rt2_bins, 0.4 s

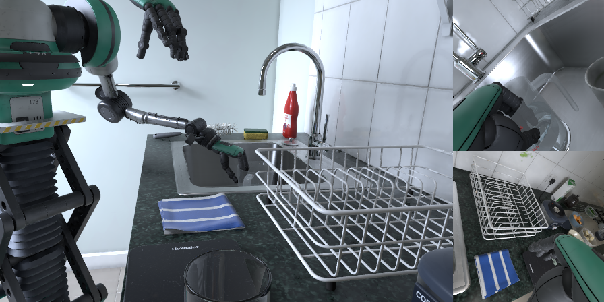R 423 84 483, 0 0 -100, 100 0 0, 96, tips 15 -12 123, 21 106 124, 4 106 125, -13 107 122, -28 104 102. L 392 454 106, 30 8 -95, -92 -25 -31, 0, tips 17 -38 123, 21 -55 126, 5 -48 124, -13 -48 122, -27 -52 110. Camera 928 -426 468, -54 80 -25, 83 56 3

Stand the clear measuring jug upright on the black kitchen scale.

0 130 117 127 128 128 128 0 128 128 128 128 128 128 128 128 128 128 128 128 128 128 128 128 128 137 129 125 128 255 128 124 126 128 131 126 128 130 127 128 128 128 128 128 128
